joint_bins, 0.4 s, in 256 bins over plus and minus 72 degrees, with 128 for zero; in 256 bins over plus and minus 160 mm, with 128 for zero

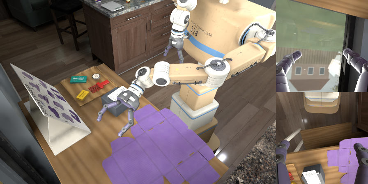R joints 126 -11 -98 96 -70 33 111, 284 6 226, 0 0 -100, 0 100 0, 126, tips 0 -74 146, 0 74 147. L joints 82 9 -82 46 -25 -60 27, 737 237 233, 85 37 -38, -45 88 -15, 85, tips 0 51 146, 0 -50 147. Torso joints 587. Base. Camera 848 655 830, -34 -62 -71, -88 47 1

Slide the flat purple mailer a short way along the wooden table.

128 129 128 129 128 128 129 255 128 128 128 128 128 128 128 128 128 129 128 127 128 173 128 128 128 128 128 128 128 128 187 144
